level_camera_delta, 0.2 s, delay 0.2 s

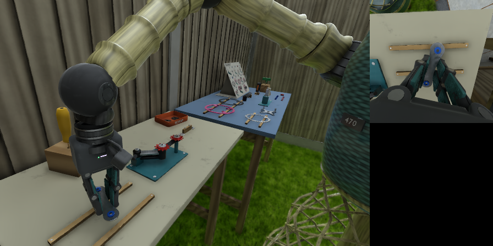R -154 307 311, 0 100 0, -77 0 -64, 19. Camera 369, 2 38 93, 100 -6 0

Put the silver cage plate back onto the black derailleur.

R515446533500534500493
